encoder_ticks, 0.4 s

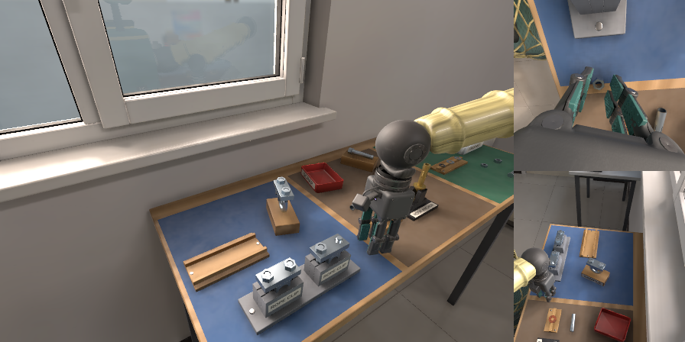R joints 122 50 59 131 -78 -73 -5, 544 -170 30, -1 0 -100, 98 -21 -1, 32. Torso joints 476. Camera 238 228 465, 80 -31 -51, -36 -93 -1
3433,2622,2717,3540,1163,1216,1995,32,476

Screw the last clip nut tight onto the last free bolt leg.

3427,2620,2710,3542,1153,1225,2004,32,476
